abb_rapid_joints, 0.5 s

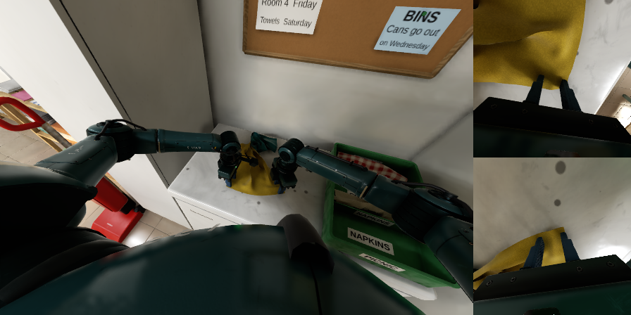R joints 61 12 -86 72 63 -80 -57, 478 -31 13, 1 -1 -100, -88 -47 0, 33. L joints 62 36 -90 91 -113 74 -38, 448 159 13, -1 -1 -100, -100 9 1, 33. Torso joints 506. Base. Camera 102 24 580, 63 20 -75, 31 -95 0
T_ROB_R: MoveAbsJ [61.5,12.5,-86.3,72.1,63.4,-79.7,-56.8], vmax, fine, tool0;
T_ROB_R: g_MoveTo 33.4;
T_ROB_L: MoveAbsJ [62.3,35.9,-89.9,90.7,-112.6,74.4,-37.6], vmax, fine, tool0;
T_ROB_L: g_MoveTo 32.8;
Set_torso [505.5];
Set_base [0.0,0.0,0.0];

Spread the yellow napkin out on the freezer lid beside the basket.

T_ROB_R: MoveAbsJ [61.5,11.1,-86.1,69.1,63.8,-79.3,-58.1], vmax, fine, tool0;
T_ROB_R: g_MoveTo 21.8;
T_ROB_L: MoveAbsJ [62.3,34.9,-89.9,88.5,-112.0,74.4,-38.9], vmax, fine, tool0;
T_ROB_L: g_MoveTo 22.2;
Set_base [0.0,-0.1,0.0];
